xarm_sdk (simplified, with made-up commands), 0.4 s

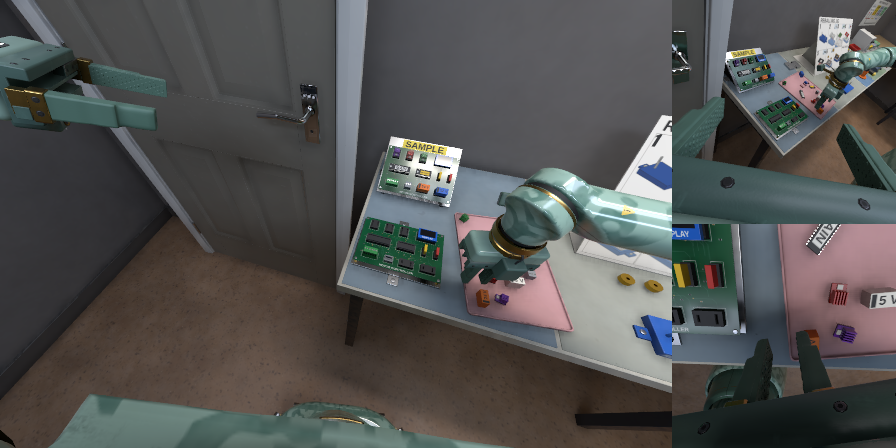R 398 -239 65, 0 1 -100, 5 -100 -1, 25. L 418 247 374, 38 -85 -37, -87 -46 16, 110. Base. Camera 152 7 515, 61 6 -79, 10 -100 0
right.set_servo_cartesian([397.8, -239.3, 65.4, -179.6, -0.3, 3.0])
right.set_gripper_position(191)
left.set_servo_cartesian([417.9, 246.8, 373.7, 156.0, -66.5, -39.9])
left.set_gripper_position(850)
base.move(0.0, 0.0, 0.0)

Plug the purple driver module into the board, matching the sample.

right.set_servo_cartesian([379.2, -306.1, 55.8, -180.0, 0.0, -21.9])
left.set_servo_cartesian([418.2, 247.2, 373.4, 156.1, -66.4, -39.9])
base.move(0.0, -0.1, 0.0)
